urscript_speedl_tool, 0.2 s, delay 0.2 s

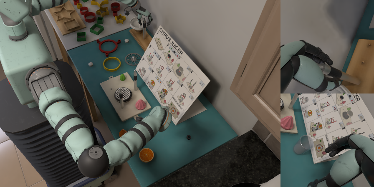R 83 1007 594, -1 100 0, 35 0 94, 65, tips 12 0 104, 17 78 106, 4 78 105. L 18 1063 1286, -1 100 0, -100 -1 2, 28, tips 13 -19 105, 18 -60 105, 3 -59 105. Base. Camera 1999, -1 81 59, 100 1 0

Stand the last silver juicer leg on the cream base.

speedl(in_tool([0.000, 0.000, 0.000, 0.00, 0.00, 0.00]), a=5) # right
rq_move(49) # right
set_thumb([0.000, 0.000, 0.000]) # right
set_index([0.000, 0.000, 0.000]) # right
set_middle([0.000, 0.000, 0.000]) # right
speedl(in_tool([0.000, 0.000, 0.000, 0.00, 0.00, 0.00]), a=5) # left
rq_move(207) # left
set_thumb([0.000, -0.012, 0.000]) # left
set_index([0.000, 0.015, 0.000]) # left
set_middle([0.000, 0.018, 0.000]) # left
set_base([0.000, 0.000, 0.00])
